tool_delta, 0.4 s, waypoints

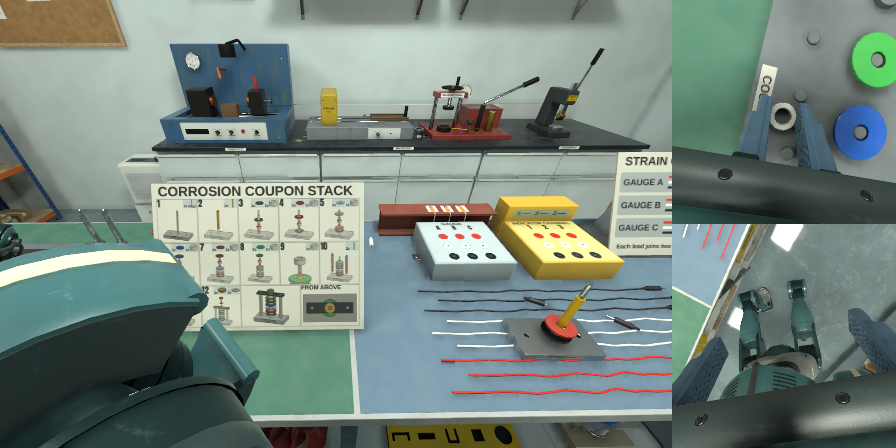R 292 51 55, 0 100 0, 72 0 -69, 110. L -725 471 377, -50 87 -3, -5 1 100, 22. Base. Head 44 34. Camera 500, 0 56 83, 100 0 0

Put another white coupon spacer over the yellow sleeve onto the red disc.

L518510448500500501491 B500500500
